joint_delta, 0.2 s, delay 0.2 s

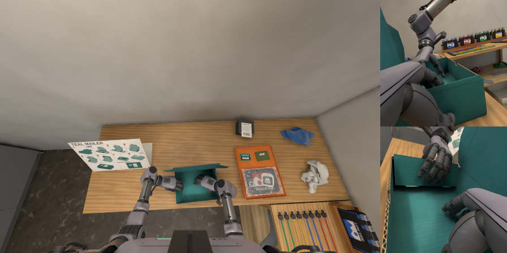R joints -27 -6 88 46 -61 -77, 144 -84 818, -23 24 -94, 55 83 7, 96, tips 15 -13 122, 26 105 125, 5 106 125, -16 107 122, -40 102 103. L joints -14 1 73 61 -90 -96, 123 89 840, -43 -39 -82, -13 92 -37, 35, tips 15 -31 124, 24 -81 126, 5 -81 125, -14 -81 122, -35 -79 109. Torso joints 706. Base. Head 0 69. Camera 216 0 1794, 36 0 -93, 0 -100 0

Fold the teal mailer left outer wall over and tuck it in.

R514505464513501485493t493507500i501501500m500500500r501487503l500500500 L521503464505483504496t500496500i500500500m500500500r500500500l500502500 T498 B500500500 E500500
